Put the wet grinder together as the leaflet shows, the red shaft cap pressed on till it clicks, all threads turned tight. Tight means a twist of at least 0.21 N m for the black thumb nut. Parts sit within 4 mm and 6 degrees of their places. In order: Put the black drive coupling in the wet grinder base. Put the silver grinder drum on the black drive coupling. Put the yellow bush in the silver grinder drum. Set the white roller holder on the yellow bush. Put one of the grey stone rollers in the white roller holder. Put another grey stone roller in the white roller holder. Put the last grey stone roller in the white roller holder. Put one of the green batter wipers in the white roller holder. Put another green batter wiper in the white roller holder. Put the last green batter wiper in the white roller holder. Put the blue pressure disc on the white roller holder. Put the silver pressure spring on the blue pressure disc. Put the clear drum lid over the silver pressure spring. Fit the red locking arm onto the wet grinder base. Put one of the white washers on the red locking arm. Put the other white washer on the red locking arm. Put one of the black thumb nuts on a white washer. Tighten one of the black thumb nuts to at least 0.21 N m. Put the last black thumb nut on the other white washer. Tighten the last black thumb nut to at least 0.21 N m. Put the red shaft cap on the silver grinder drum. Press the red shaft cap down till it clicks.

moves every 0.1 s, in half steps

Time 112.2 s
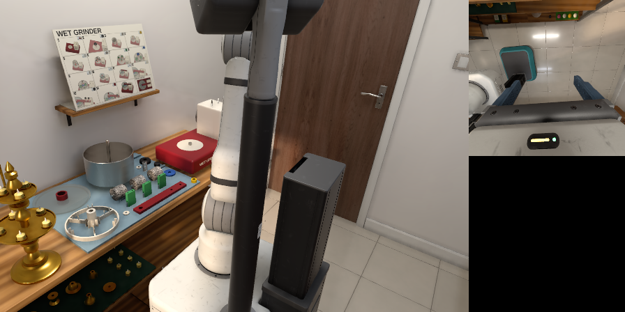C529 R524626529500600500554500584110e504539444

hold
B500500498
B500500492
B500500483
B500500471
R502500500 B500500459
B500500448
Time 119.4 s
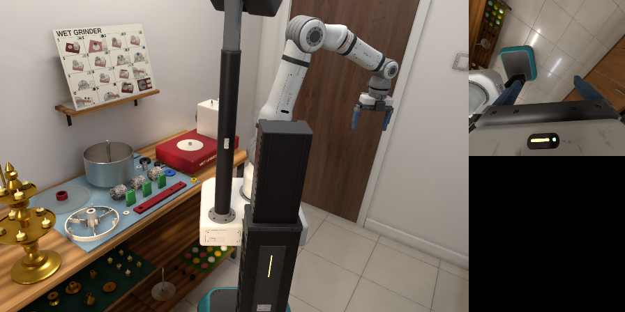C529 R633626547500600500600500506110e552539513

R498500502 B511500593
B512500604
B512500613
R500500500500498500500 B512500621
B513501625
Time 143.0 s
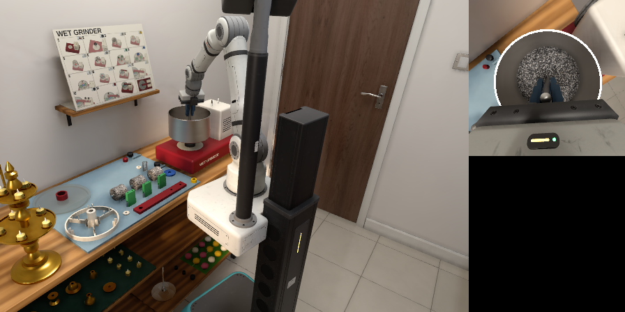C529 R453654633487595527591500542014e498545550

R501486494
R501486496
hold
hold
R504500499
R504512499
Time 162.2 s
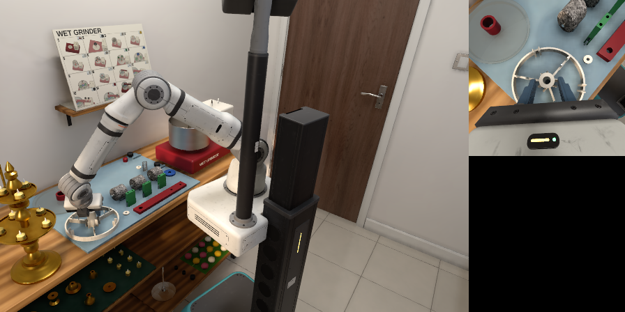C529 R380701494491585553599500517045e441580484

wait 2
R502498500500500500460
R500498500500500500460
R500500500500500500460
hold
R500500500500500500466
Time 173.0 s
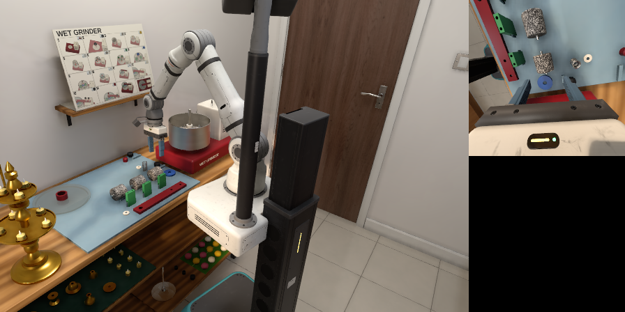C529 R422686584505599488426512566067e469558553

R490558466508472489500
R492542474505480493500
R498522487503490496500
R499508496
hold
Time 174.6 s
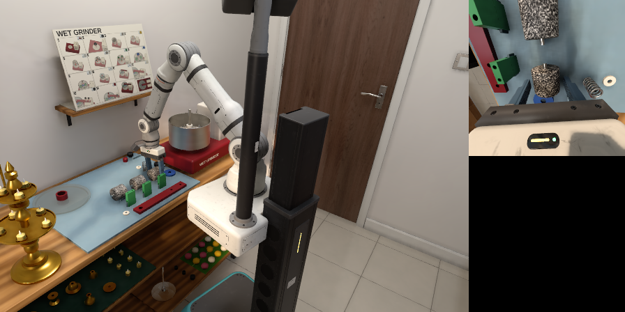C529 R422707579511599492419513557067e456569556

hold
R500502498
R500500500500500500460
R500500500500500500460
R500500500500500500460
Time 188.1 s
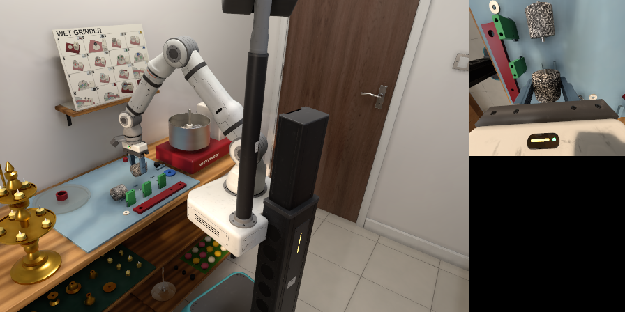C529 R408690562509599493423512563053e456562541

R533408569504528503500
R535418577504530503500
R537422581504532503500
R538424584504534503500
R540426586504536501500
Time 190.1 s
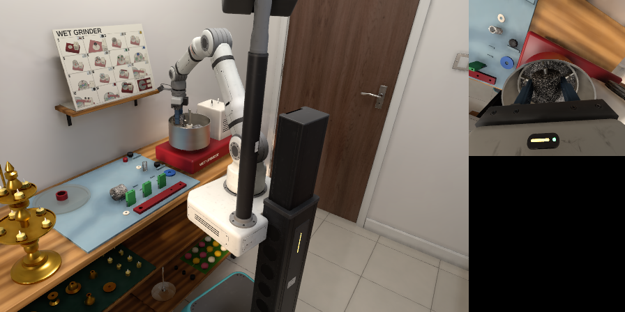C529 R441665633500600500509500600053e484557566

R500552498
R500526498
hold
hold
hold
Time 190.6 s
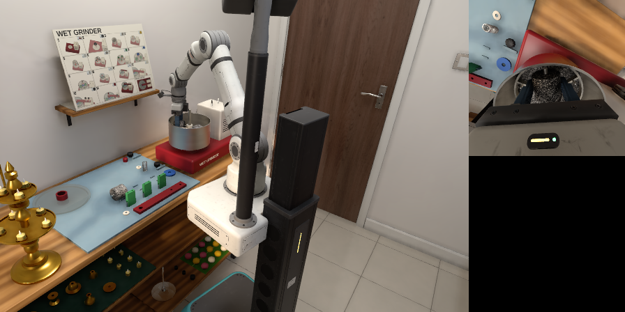C529 R441671633500600500509500600053e483559568

hold
R500508500
R500520500500502498500
R500526500
R500524500
R500520500
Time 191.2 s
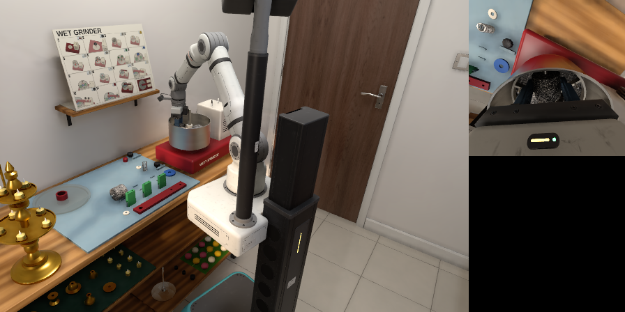C529 R441675633501600500510500600053e481561570

R500520500
R500518500
R500516500
R500508500
R500502500
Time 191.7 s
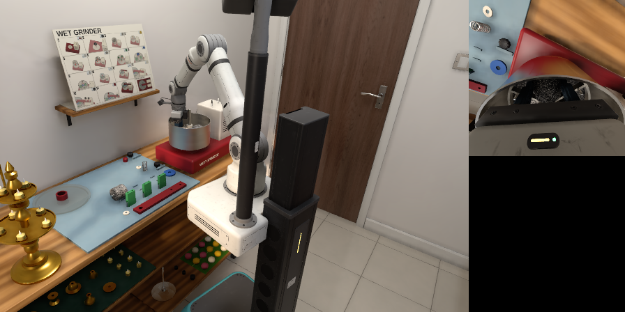C529 R441680633501600500510500600053e480563572

hold
hold
R500498500500500500510
R500498500500500500509
hold
hold
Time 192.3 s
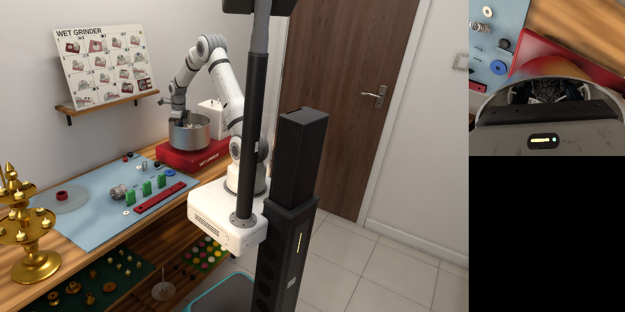C529 R441680633501600500510500600062e480563572

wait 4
R500476500
R500448500
R500420498
R502412498
R500410498
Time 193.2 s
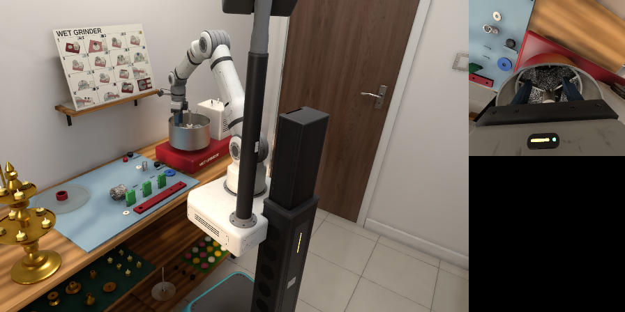C529 R441667633501600500510500600062e483558567

R497416493500498500500
R486434475502492500500
R475454455502484500500
R462480428502476498500
R453500411504472499503
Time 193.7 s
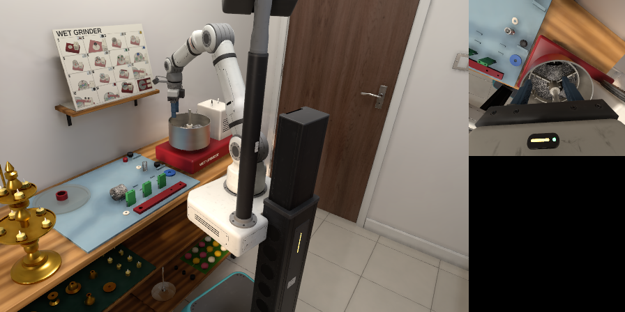C529 R436652625501600502500498600062e486552557

R448518400504470501500
R449530398504468503500
R452538402502468500500
R454544405502468500500
R454548405502470500500
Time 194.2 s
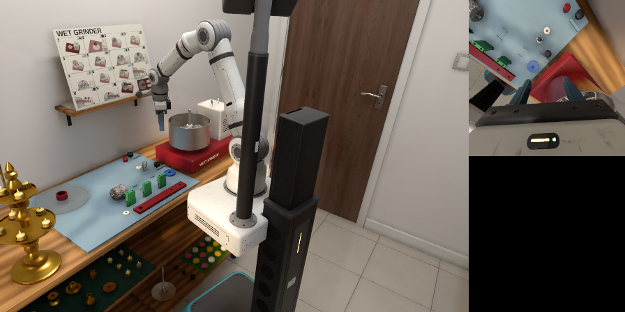C529 R424660600500600505473495596065e482548546

R456550405502470502500
R454550405502470502503
R454550405502470502500
R454550405502470502500
R456550405502470502500
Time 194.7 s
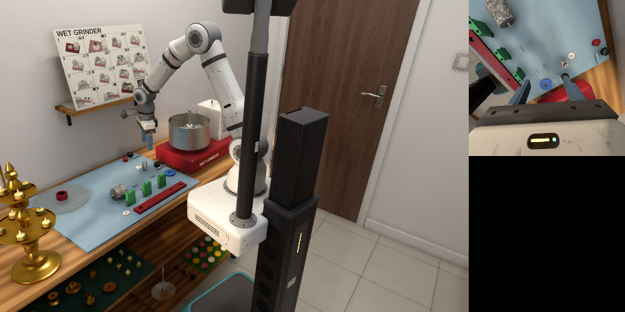C529 R412672576497600507449492586068e473550539

R456550405502470502500
R454550405502470502500
R454550405502470502500
R453550407502470502500
R457548411501472504500
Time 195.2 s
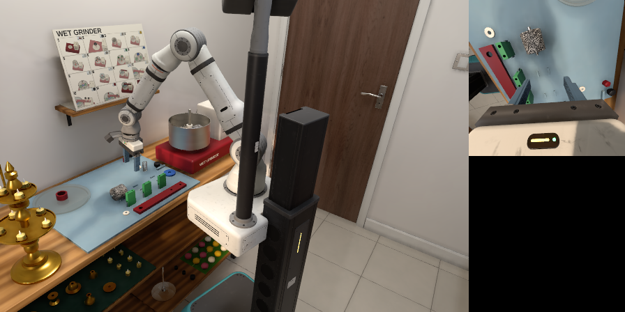C529 R401685552493599508428490569068e462555531

R461546420501474504500
R470536438500480502500
R477526457500486502500
R488512478
hold
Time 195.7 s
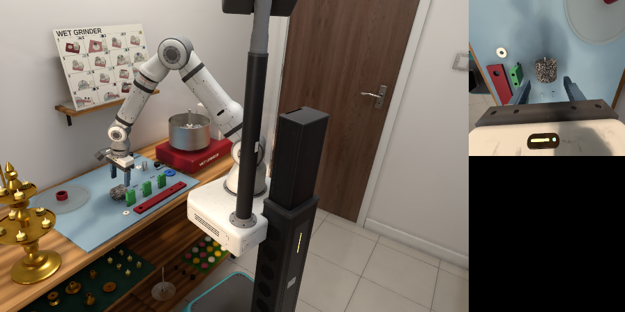C529 R394694538490599507419488557068e454560525

hold
R502500500
hold
R500506500
R498518502
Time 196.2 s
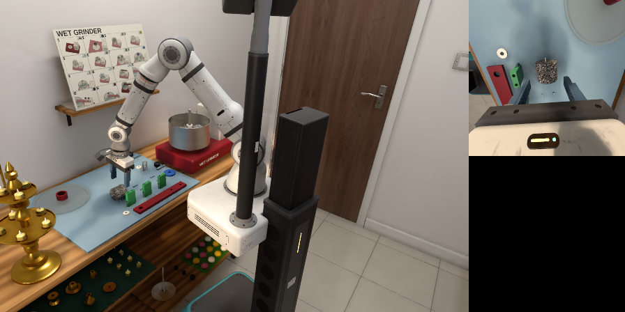C529 R394694538490599507419488557068e454560525

R495530503
R495538503
R495542503
R497542504
R497538504
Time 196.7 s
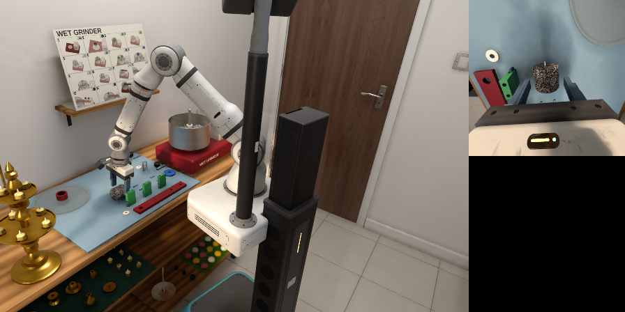C529 R393704539490599507419488557068e447566526

R498530502
R500520500
R500508500
hold
R500500500
R500500500500500500460
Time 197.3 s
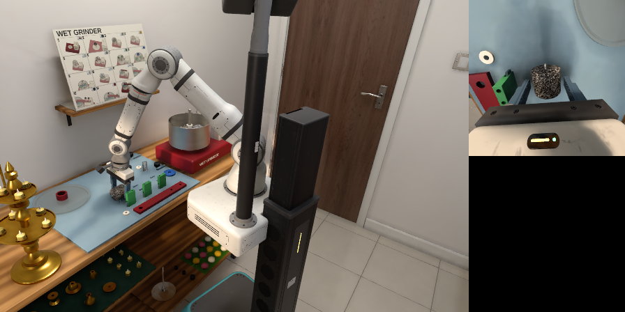C529 R393708539490599507419488557068e445569527

R500500500500500500460
R500500500500500500460
R500500500500500500460
R500500500500500500460
R500500500500500500490
R500500500500500500490
R500500500500500500490
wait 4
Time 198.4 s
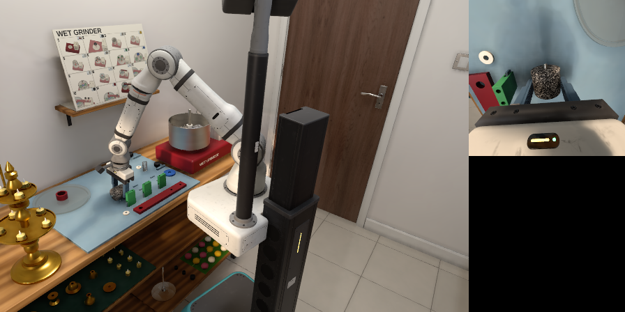C529 R393708539490599507419488557053e445569527

R500474500
R503446505500502500500
R515416517500512500500
R529404531498524498500
R539412543496534497500
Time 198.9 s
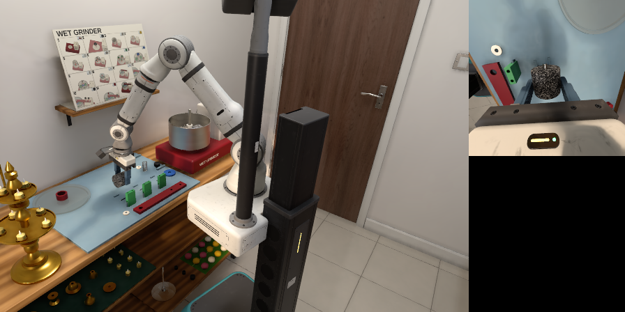C529 R396691543492599507425489566053e454560527

R542428550498538498500
R546444553498540498500
R546450553498540498500
R546454553498540498500
R546458553498540498500
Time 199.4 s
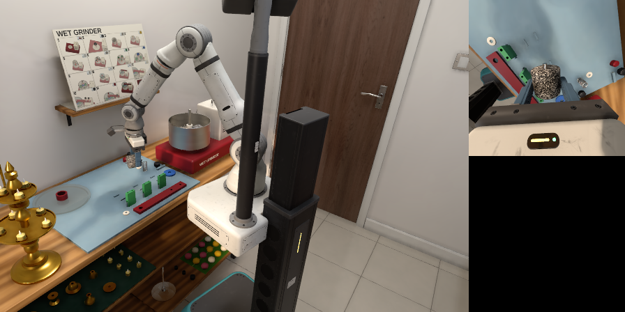C529 R408678556496600508452491587053e468551531

R546458553498540500500
R546460553498540500500
R546460553498540500500
R546462553498540500500
R546462553500540500500
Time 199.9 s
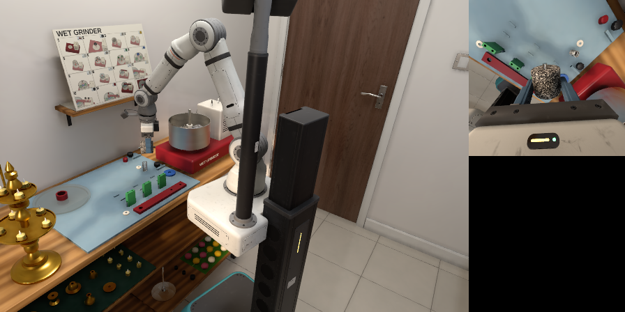C529 R419669569499600507485493599053e478546534

R546462553500540500500
R544462552498540500500
R546464553498540500500
R546464553498540500500
R546466553498540500500
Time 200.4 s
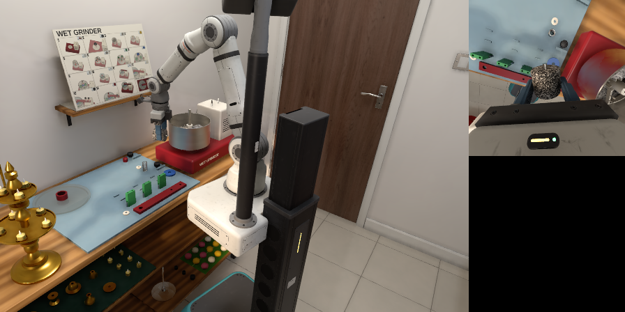C529 R430660583501600505520495598053e487543536

R544466552498540500500
R544466552498540500500
R546466553500540500500
R546468553500540500500
R546468553500540500500
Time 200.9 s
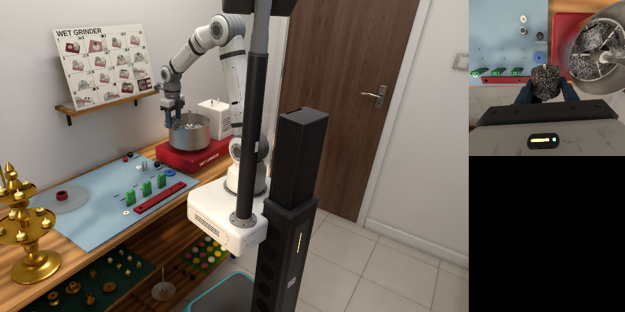C529 R442652596502600503553496585053e494542539

R546470553498540502500
R546470553500540502500
R546474553500540502500
R544480552500540502500
R544488552498540502500
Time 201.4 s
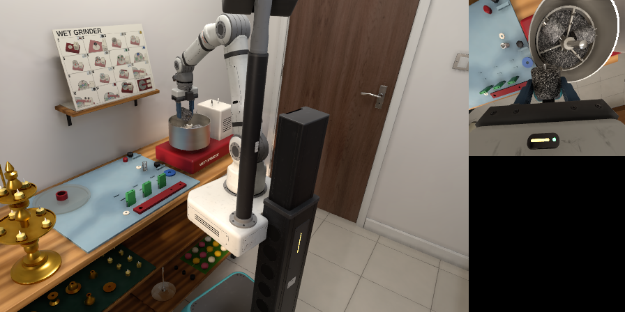C529 R453647609501600501579498561053e498542542

R542504552498538502500
R538520547500534502500
R529546533500526502500
R517566519500516500500
R507582507500506500500
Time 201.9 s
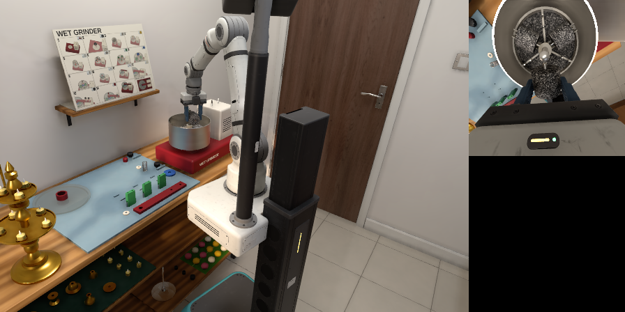C529 R460657618500600499591500541053e498545550

R502584502
R500570498
R500550498
R500524498
hold
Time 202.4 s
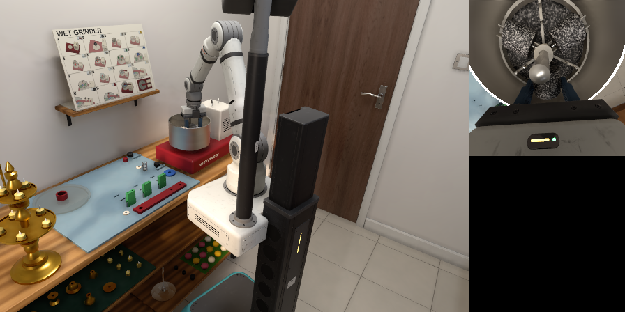C529 R460671618500600500591500542053e494549558

R500498500
hold
R500498500
R500504498
R500514498
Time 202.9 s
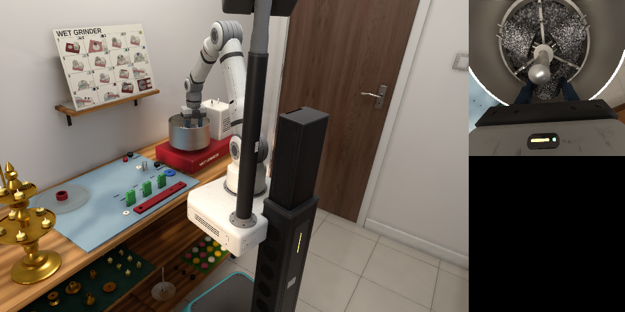C529 R460671618500600500591500542053e493550558

R500522500
R500524500
R502522500
R500522500
R500520500
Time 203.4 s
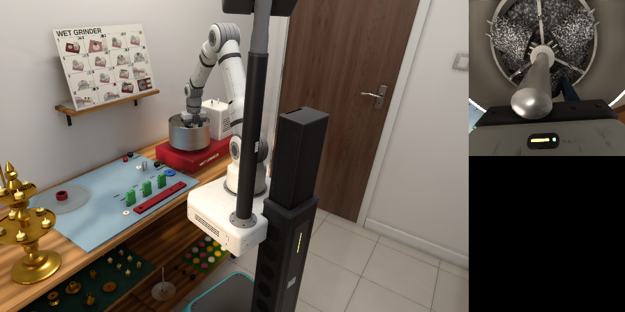C529 R460678618500600500591500542053e492552562

R500518500
R500512498
hold
R500500500
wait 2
R500500500500500500510
